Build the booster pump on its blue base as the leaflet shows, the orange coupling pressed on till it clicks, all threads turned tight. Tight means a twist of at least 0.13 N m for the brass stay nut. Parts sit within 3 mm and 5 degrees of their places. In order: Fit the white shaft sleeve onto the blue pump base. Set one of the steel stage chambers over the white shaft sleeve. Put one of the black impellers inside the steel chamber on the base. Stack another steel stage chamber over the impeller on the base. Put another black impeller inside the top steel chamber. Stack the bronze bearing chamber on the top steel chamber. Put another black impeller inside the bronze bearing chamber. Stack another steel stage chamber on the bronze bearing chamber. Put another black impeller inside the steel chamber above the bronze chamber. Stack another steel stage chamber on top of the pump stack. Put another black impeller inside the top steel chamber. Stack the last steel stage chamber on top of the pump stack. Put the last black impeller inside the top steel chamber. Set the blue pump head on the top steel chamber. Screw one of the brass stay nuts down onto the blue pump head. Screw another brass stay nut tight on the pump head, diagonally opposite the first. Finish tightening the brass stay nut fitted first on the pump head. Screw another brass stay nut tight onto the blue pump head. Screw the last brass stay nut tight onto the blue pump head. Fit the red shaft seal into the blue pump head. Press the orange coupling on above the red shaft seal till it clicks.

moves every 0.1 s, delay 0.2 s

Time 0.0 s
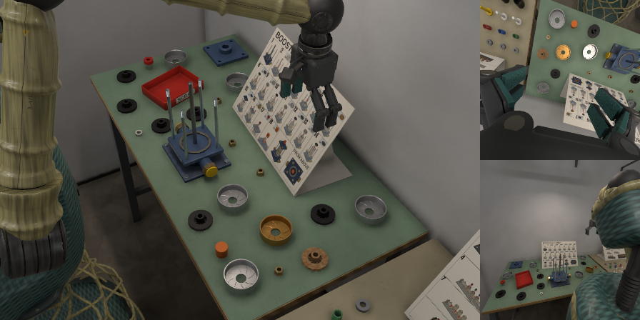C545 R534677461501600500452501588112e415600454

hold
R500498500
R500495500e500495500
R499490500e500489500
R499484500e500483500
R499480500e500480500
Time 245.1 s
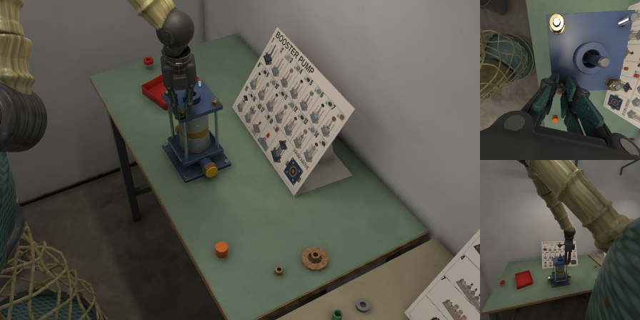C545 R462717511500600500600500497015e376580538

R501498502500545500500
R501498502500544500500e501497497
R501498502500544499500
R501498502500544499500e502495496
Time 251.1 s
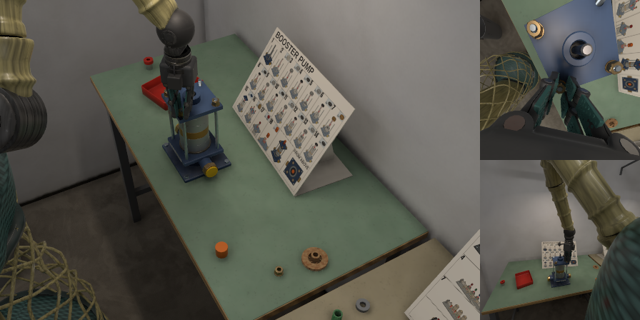C545 R462717511499600500593501463016e384570529

R501499501500555499500e478528524
R501499502499537499500
R501499502499515499500
hold
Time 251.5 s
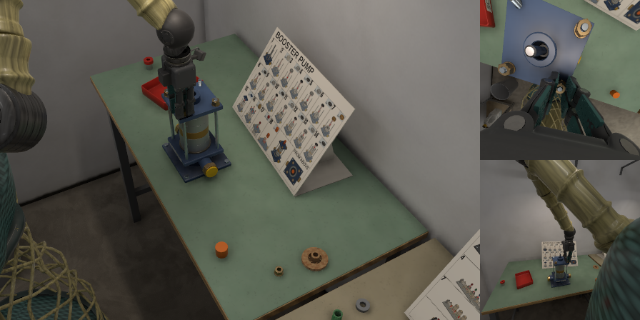C545 R462717511499600500534500406016e376581539

hold
R501499502500476500511
R501500502501454500500
R501500501501444500500e520472476
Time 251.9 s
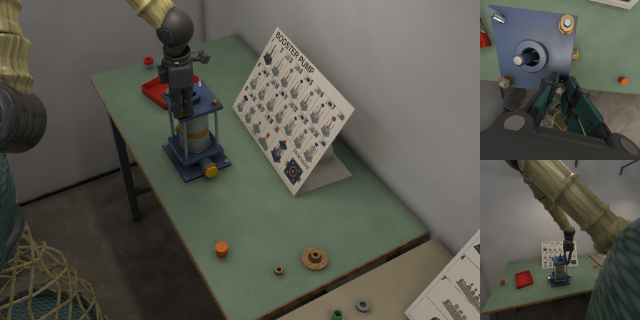C545 R462717511500600499535499406016e376580538

R500500498500442500500
R499499499500441500500
R498499499500441500500
R499500499500440500500
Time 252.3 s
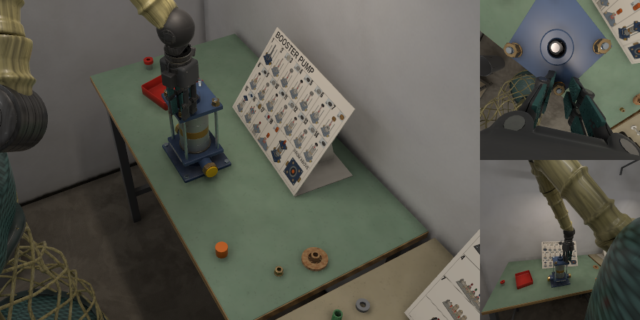C545 R463717511500600500592500462027e386568527

R500500499500440501500e533474463
R500499500500440501500
R500499500500440500500
R499499500501440500500
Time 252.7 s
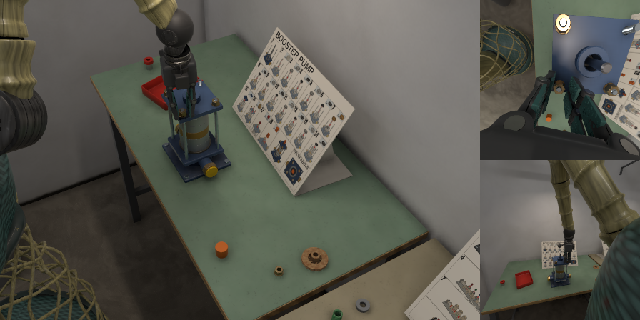C545 R463717511500600500588500548027e400557510

R499500499500440501500
R500500499500440501500
R499500501500440500500
R499500500500440500500
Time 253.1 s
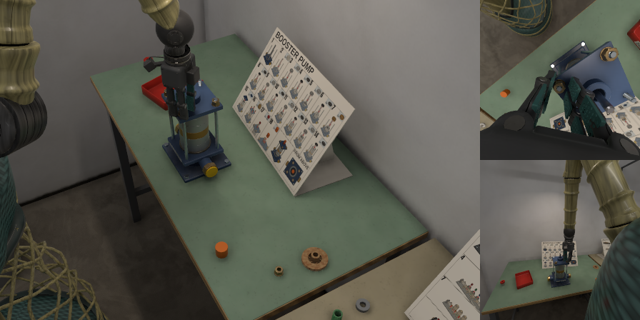C545 R463717511500600500517500599027e415550494

R499499499500440500500
R500499500500441501500
R500500500500441501500
R500500500500440500500
